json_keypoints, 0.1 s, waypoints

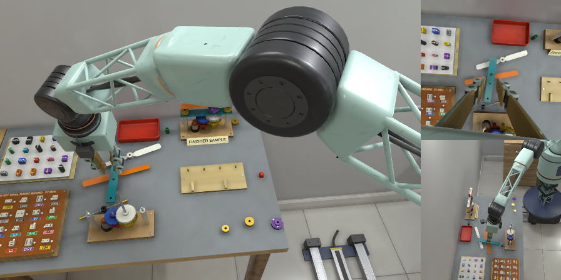R 507 -949 75, -11 -12 -99, -82 58 2, 35. Base. Camera 600 -331 879, -37 -51 -78, -81 58 1
{"arm": {"points": [519.6, -934.3, 193.9, 529.3, -964.6, 75.0, 484.5, -933.0, 75.9]}, "base": [0.0, 0.0, 0.000]}

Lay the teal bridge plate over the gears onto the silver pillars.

{"arm": {"points": [520.2, -934.5, 183.5, 529.4, -964.8, 64.5, 484.6, -933.0, 65.6]}, "base": [0.3, 0.3, 0.001]}
